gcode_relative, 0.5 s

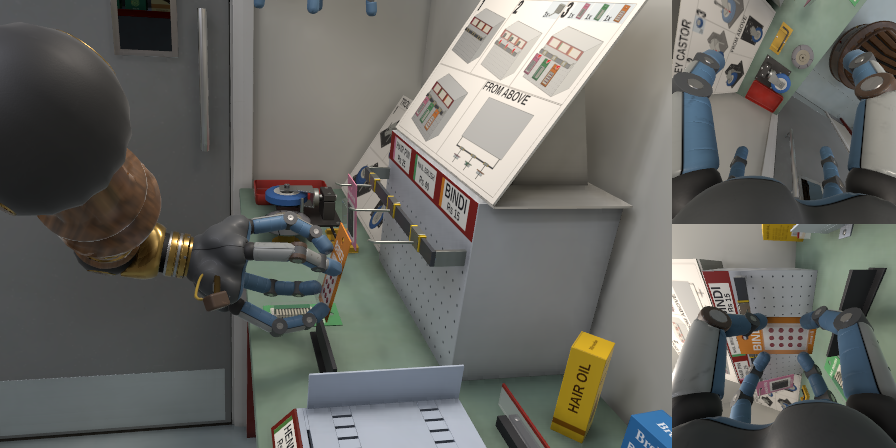R 666 56 124, 96 19 -21, -28 66 -69, 72, tips 0 -46 178, 45 -1 178, 0 46 178, -46 0 178. L 624 537 477, 0 0 -100, 0 -100 0, 195, tips 0 110 179, 110 0 179, 0 -110 179, -110 0 179. Base. Camera 670 -653 492, 2 93 -37, 100 1 6

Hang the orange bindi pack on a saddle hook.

T1 G91 G1 X17.7 Y-4.8 Z2.6 A1.0 B-5.4 C-0.1 S57.1
